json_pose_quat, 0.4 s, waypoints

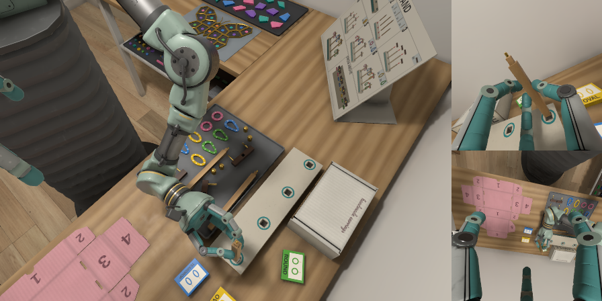R 453 22 436, 0 0 -100, 0 100 0, 142, tips 0 -82 147, 71 41 147, -71 41 147. L 641 248 118, 94 34 -2, 34 -94 2, 17, tips 0 18 147, 13 -8 145, -14 -8 146. Base. Camera 742 191 690, -46 23 -86, 50 87 -3
{"right": {"position": [0.453, 0.022, 0.436], "rotation": [0.001, 0.000, -1.000, 0.001], "gripper": 0.142, "thumb": [0.000, -0.082, 0.147], "index": [0.071, 0.041, 0.147], "middle": [-0.071, 0.041, 0.147]}, "left": {"position": [0.641, 0.248, 0.118], "rotation": [0.116, -0.702, -0.132, -0.690], "gripper": 0.017, "thumb": [0.000, 0.018, 0.147], "index": [0.013, -0.008, 0.145], "middle": [-0.014, -0.008, 0.146]}, "base": [0.000, 0.000, 0.000]}

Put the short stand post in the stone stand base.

{"right": {"rotation": [0.000, 0.000, -1.000, 0.001]}, "left": {"position": [0.641, 0.248, 0.114], "rotation": [0.113, -0.701, -0.112, -0.696], "gripper": 0.002, "thumb": [0.000, 0.013, 0.145], "index": [0.012, -0.005, 0.144], "middle": [-0.012, -0.004, 0.145]}, "base": [0.000, 0.000, 0.001]}
